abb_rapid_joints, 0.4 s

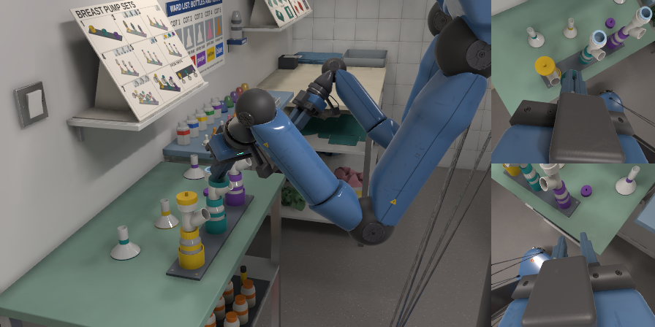R joints 26 6 126 44 -109 -47, 490 -251 1004, 48 50 -72, 71 -70 -1, 28. L joints 12 17 125 31 -111 -31, 551 204 1055, 51 -38 -77, -62 -78 -2, 6. Torso joints 671. Base. Camera 189 1126 1485, 28 -88 -39, -95 -30 -2
T_ROB_R: MoveAbsJ [25.9,6.2,126.2,44.1,-108.9,-47.1], vmax, fine, tool0;
T_ROB_R: g_MoveTo 28.1;
T_ROB_L: MoveAbsJ [11.6,17.1,125.2,30.8,-110.8,-31.0], vmax, fine, tool0;
T_ROB_L: g_MoveTo 5.6;
Set_torso [671.2];
Set_base [0.0,0.0,0.0];

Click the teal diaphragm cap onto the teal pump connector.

T_ROB_L: MoveAbsJ [0.5,26.8,110.7,30.0,-111.8,-36.7], vmax, fine, tool0;
T_ROB_L: g_MoveTo 0.0;
Set_base [-0.3,0.0,0.0];
